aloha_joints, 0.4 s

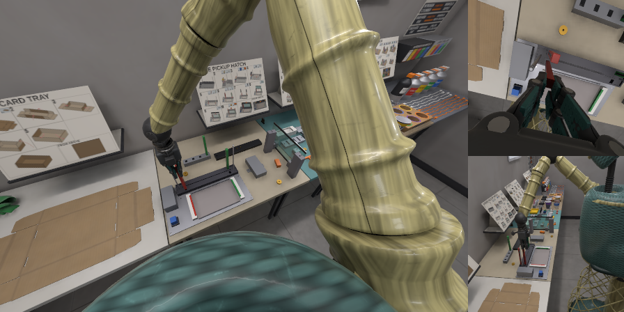R joints 135 -7 41 111 139 38 57, 573 153 208, -1 -1 -100, 23 -97 0, 11. Torso joints 775. Base. Head -11 48. Camera 127 -15 762, 65 -13 -75, -19 -98 0
[2.355, -0.124, 0.724, 1.931, 2.421, 0.656, 1.003, 0.10, 0.775, 0.000, 0.000, 0.000, -0.191, 0.841]

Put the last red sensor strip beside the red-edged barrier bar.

[2.342, -0.135, 0.715, 1.928, 2.412, 0.641, 1.010, 0.00, 0.775, 0.000, 0.000, 0.000, -0.191, 0.841]
